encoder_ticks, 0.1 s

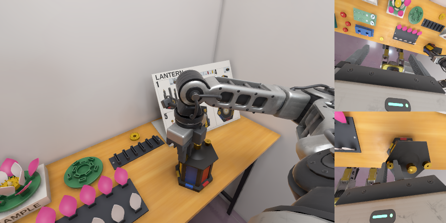R joints 48 74 -45 133 -95 100 -138, 313 -285 134, 1 0 -100, 22 -98 0, 18. L joints 153 22 -123 74 -35 104 -138, 400 140 469, 0 0 -100, 0 -100 0, 110. Torso joints 370. Base. Camera 109 -56 483, 65 -52 -55, -63 -78 0
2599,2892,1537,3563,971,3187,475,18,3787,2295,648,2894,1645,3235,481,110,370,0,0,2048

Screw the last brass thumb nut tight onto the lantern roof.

2597,2894,1539,3562,970,3187,539,0,3787,2294,648,2894,1645,3235,481,110,370,0,0,2048
